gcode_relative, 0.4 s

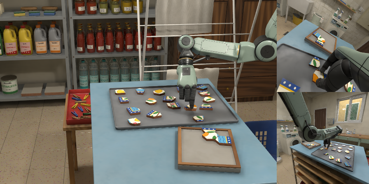R 471 242 56, -8 -2 -100, -29 96 0, 10, tips 20 35 149, 21 75 150, 8 52 80, -14 50 72. Base. Camera 52 1732 758, 38 -84 -39, -91 -41 1

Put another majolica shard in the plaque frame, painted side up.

G91 G1 X-17.1 Y37.3 Z20.5 A0.1 B0.2 C-23.5 S0.0
M100 (middle) 0.0 1.1 -2.2
M100 (ring) 0.0 0.5 -1.7
